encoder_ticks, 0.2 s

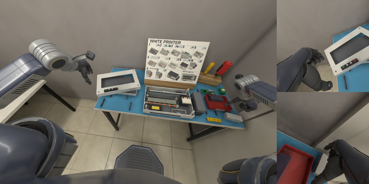R joints 62 91 -114 64 64 -78 109, 483 -581 891, 0 0 -100, -14 -99 0, 69, tips 15 -12 123, 15 102 125, 7 43 72, -10 40 63, -22 40 56. L joints 81 91 -71 119 68 -84 59, 441 334 1072, 4 -4 -100, -92 -38 -2, 68, tips 15 -5 124, 21 -88 126, 3 -88 126, -12 -88 122, -27 -90 109. Torso joints 579. Base. Camera 106 10 1432, 60 9 -80, 15 -99 0
2756,3079,752,2779,2774,1164,3291,69,15,-12,123,15,102,125,7,43,72,-10,40,63,-22,40,56,2974,3079,1236,3398,2820,1094,2721,68,15,-5,124,21,-88,126,3,-88,126,-12,-88,122,-27,-90,109,579,0,0,2048

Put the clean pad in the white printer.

2810,3077,731,2817,2766,1178,3317,71,15,-12,123,15,105,124,7,43,74,-10,40,65,-21,38,59,2972,3079,1239,3396,2821,1091,2720,68,15,-5,124,21,-88,126,4,-88,126,-12,-89,122,-28,-91,109,578,0,0,2048
